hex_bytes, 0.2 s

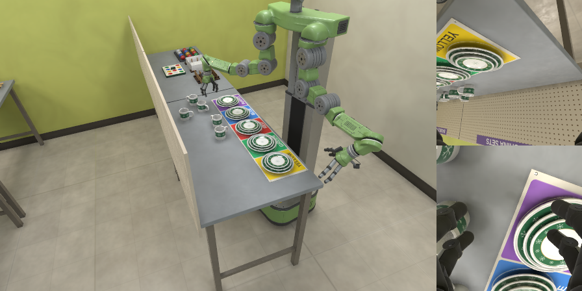R -138 997 1974, 1 100 0, 78 0 63, 88, tips 18 -52 147, 18 52 147, -18 52 147, -18 -51 147. L 444 944 1013, -62 74 26, -39 0 -92, 126, tips 19 101 127, 18 -102 129, -18 -102 128, -18 102 129. Base. Camera 1919, -4 61 79, 100 7 0

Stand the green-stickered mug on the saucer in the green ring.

9856647E37FD7FE6915238007C48008007D17FF8007E780080082A7FF800800800800800800000800800800800800800800800800800800800800800800
